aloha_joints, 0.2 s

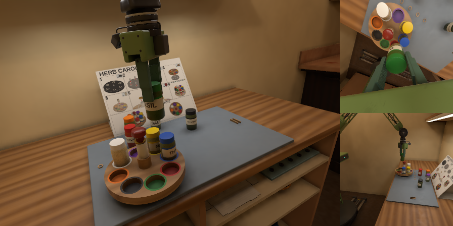R joints -9 43 96 0 41 -37, 891 129 248, 0 0 -100, 71 -70 0, 43. Torso joints 816. Base. Camera 512 258 372, 84 -37 -39, -44 -89 -11
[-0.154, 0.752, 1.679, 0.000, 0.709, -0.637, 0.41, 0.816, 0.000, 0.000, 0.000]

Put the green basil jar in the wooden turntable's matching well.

[-0.188, 0.754, 1.749, 0.005, 0.641, -0.608, 0.37, 0.816, 0.000, 0.000, 0.000]
